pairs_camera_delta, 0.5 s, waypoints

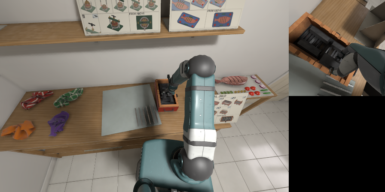R 183 -16 965, -59 32 74, 80 31 51, 17, tips 15 25 124, 16 69 125, 7 45 62. Base. Head 7 55. Camera 953, 0 -57 -82

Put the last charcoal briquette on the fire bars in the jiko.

position x=+2 y=+11 z=+19 rotation rx=-0.3 ry=+0.2 rz=+0.2 grip=-15 thumb thumb_x=+1 thumb_y=+14 thumb_z=-3 index index_x=+2 index_y=-14 index_z=-4 middle middle_x=+0 middle_y=+0 middle_z=+0 | base forward=+0 left=+0 turn_left=+0.0
